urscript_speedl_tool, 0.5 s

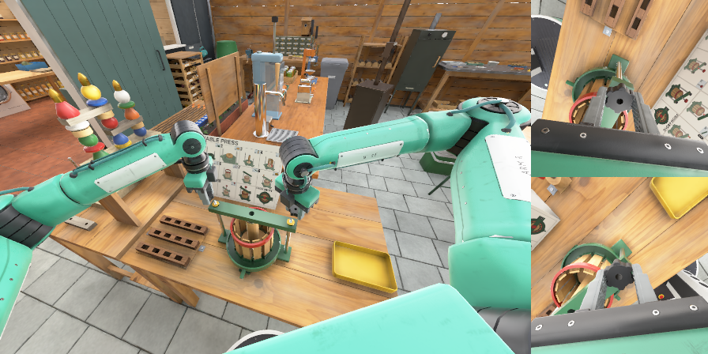R 87 428 323, 9 99 8, 69 0 -73, 35. L -185 427 381, 1 100 0, 3 0 100, 35. Base. Camera 694, 0 67 74, 100 0 0

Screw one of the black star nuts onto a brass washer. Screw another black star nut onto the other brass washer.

speedl(in_tool([-0.020, 0.002, 0.004, 0.04, 0.00, -0.33]), a=5) # right
rq_move(197) # right
speedl(in_tool([-0.034, 0.004, 0.014, 0.00, 0.00, -0.11]), a=5) # left
rq_move(196) # left
set_base([0.000, 0.000, 0.000])
